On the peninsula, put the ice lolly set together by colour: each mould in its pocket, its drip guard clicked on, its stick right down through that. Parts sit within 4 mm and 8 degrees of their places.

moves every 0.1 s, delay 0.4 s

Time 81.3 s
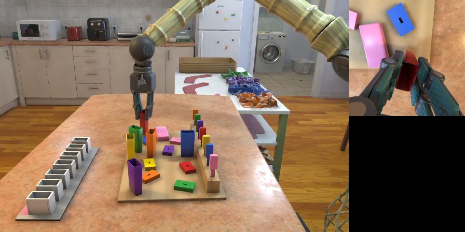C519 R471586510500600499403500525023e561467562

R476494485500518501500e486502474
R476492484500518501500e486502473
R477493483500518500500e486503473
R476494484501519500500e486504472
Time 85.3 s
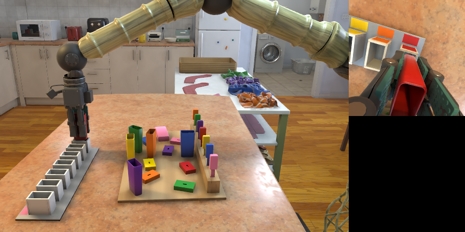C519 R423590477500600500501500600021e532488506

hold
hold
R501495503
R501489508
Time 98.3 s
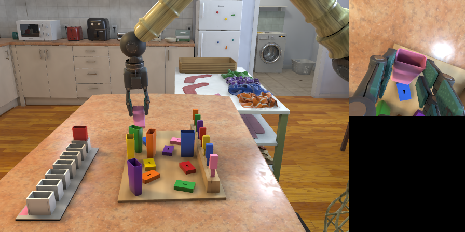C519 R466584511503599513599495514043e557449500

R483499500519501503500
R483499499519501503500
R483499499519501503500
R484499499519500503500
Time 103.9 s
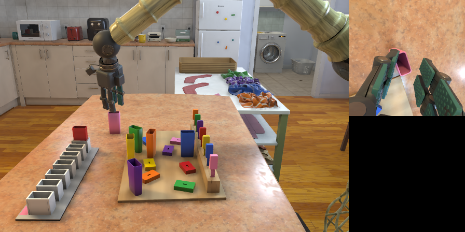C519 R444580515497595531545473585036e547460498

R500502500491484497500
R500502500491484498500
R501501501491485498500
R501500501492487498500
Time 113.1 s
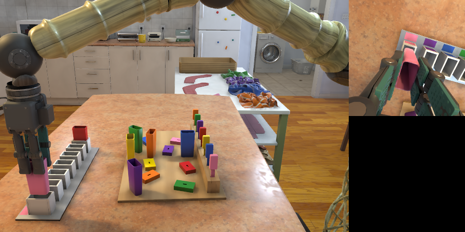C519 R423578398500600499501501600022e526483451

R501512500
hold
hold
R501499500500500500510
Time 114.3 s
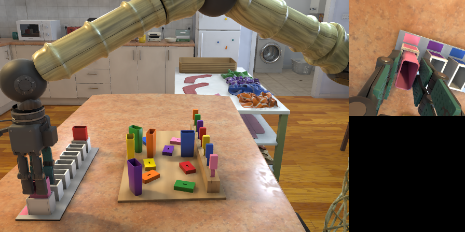C519 R423589399499600499501501600031e524488451

R522484508500512500500e513469511
R530499511500516500500e515468513
R532503512500517499500e516470508
R532503511500518499500e517472504
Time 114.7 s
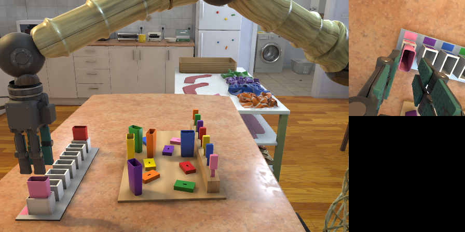C519 R424575399499600499503501600031e526482451

R531502510500518500500
R532502511500517500500
R531503511500517499500
R531504511500517499500
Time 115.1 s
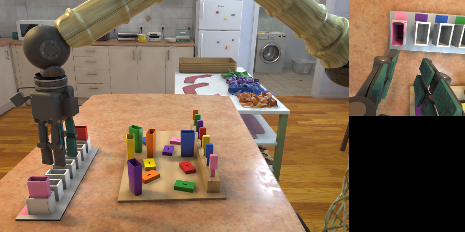C519 R437574404499600499527501596036e533468456

R531503510500517499500
R531503511500517499500
R532503511501517500500
R531503510501517500500
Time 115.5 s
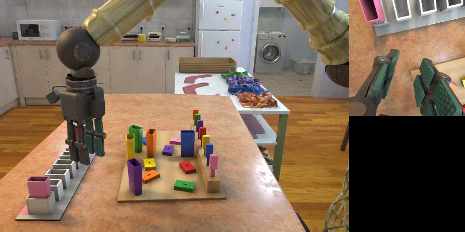C519 R451576408499600499552501586036e541456456

R530503510500516499500e517485497
R525502509500514499500e514488499
R519502507500510500500
R512501504500506499500
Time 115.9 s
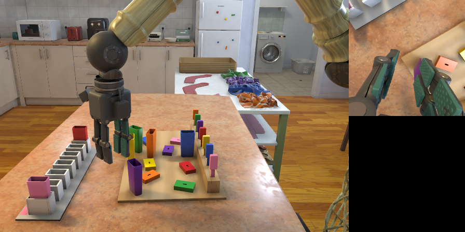C519 R464578413499600500572501569036e550447455

R505500501
hold
R500500500500500500500
hold
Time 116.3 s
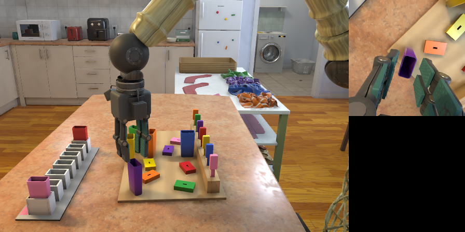C519 R474579417499600499584501554036e557441453

hold
R500505497
R499511496500499500500
R499515497
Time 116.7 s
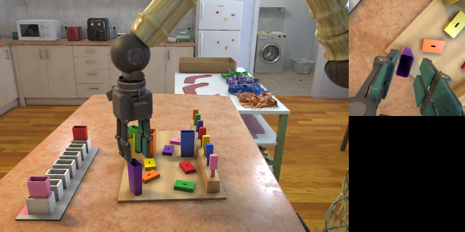C519 R475579417500600499585500553036e558441453

R500517498
R501516499
R501514500500499500500
R501509500
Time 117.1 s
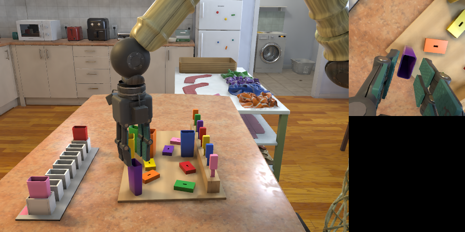C519 R475582416500600499584500554036e557442452

hold
hold
R501499500500500500485
hold
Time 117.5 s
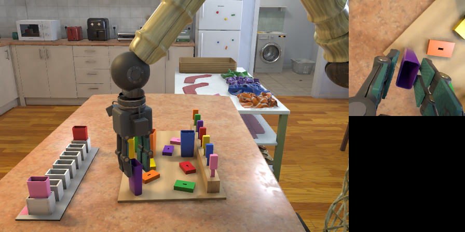C519 R475589416500600499584500555036e553446450

hold
hold
hold
hold
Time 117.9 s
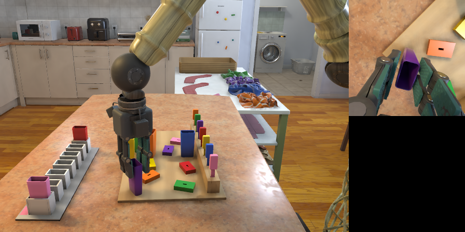C519 R475589416500600499584500555023e553446450

R497488500500499500500
R491477499500496500500
R482478498500490500500
R473486498500485500500
R468492498500483500500
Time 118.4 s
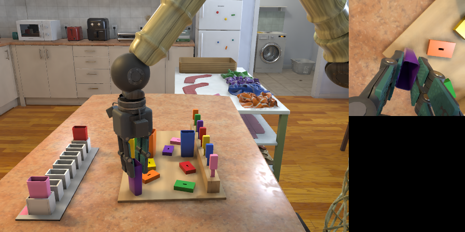C519 R475589416501600499584500555023e553446450

R467493497500483500500e480516513
R468491496500483501500e480517512
R469491497500483501500
R468492497500483501500
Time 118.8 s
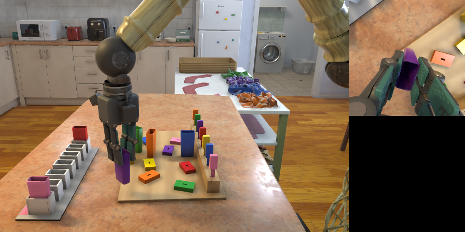C519 R465580415501600499573500568023e551446454

R468493497500483501500
R468493497500483500500
R468492497500482500500
R468492497500482501500
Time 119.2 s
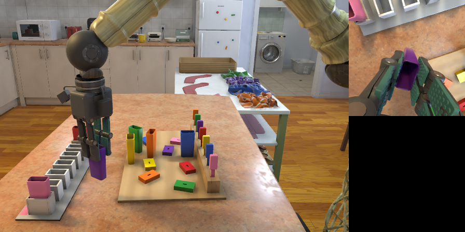C519 R451577414500600500553500585023e543454459

R469492496499483501500
R469493497500484501500
R471495497500485501500
R480505497500489501500
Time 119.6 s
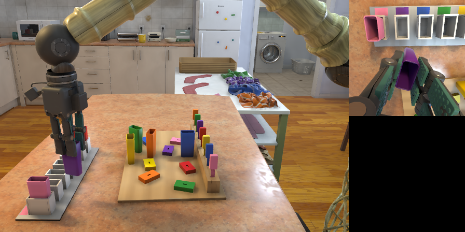C519 R436573413501600500528500596023e534463462

R490513498500494501500
R497510499
hold
hold
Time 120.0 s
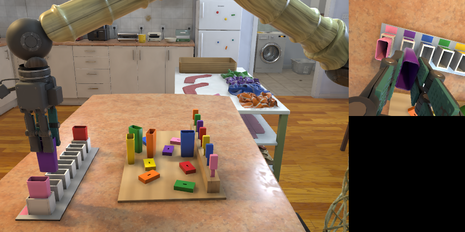C519 R424571412500600500506500600023e527475461

hold
R505503499
R508507499
R506508499
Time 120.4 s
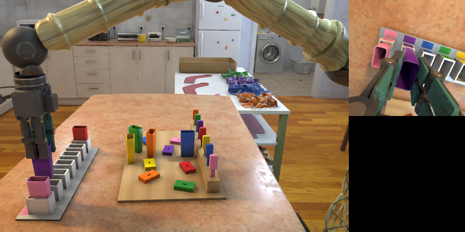C519 R421575411500600500501500600023e525479460

R503510500
R501517500
R500523500
R501524499
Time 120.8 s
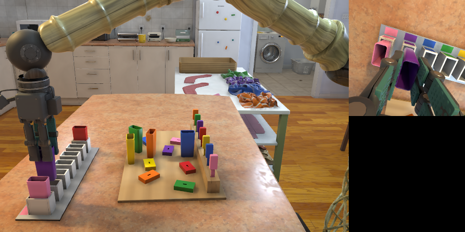C519 R423577411499600500501500600023e526478460

R501520499
R501511500
hold
hold
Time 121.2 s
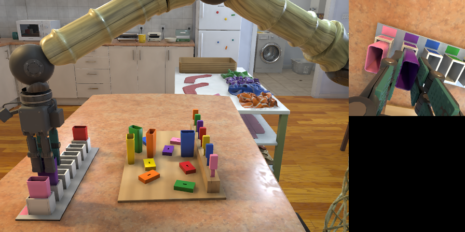C519 R423585411500600500501500600023e524481460

hold
R501500499500500500508
hold
hold
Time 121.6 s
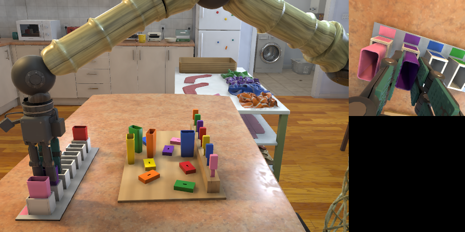C519 R423590411499600500501500600023e523484459

hold
R500496500
R500485500e502494506
R502471500
R506458503
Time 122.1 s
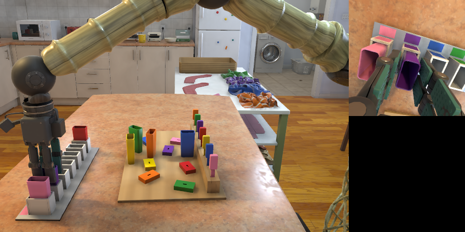C519 R423590411500600500501500600031e523484459

R511454506500500500505
R525465514
R538482523500499500500
R544495529
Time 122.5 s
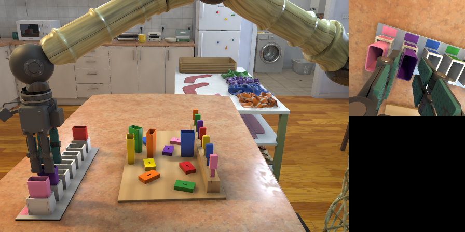C519 R424581411500600499501501600031e524481461

R546502529e522466531
R547506528
R546507529500499498500
R546506529
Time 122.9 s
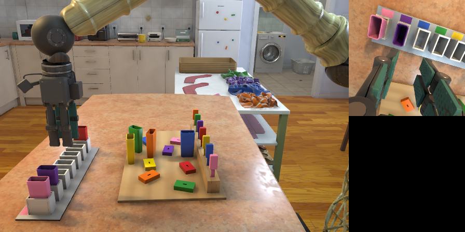C519 R436569419499600499500501600036e533464469

R547506529
R547506528e523477523
R547506528e522480522
R546506529501499499500e523481520
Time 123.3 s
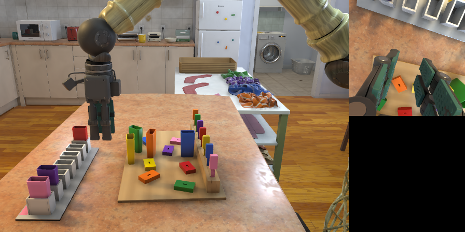C519 R456572432499600499499501600036e543450482

R546506529e524482519
R546506528e524483518
R546505528e524484517
R545505527e524485516
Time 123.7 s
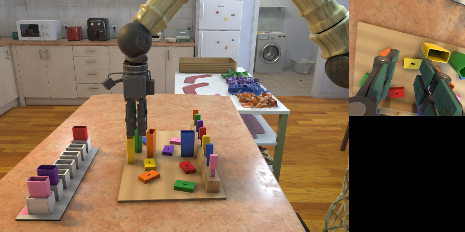C519 R476574445499600499499501600036e553439492

R543505526500499499500
R534505521
R524503515
R513502507
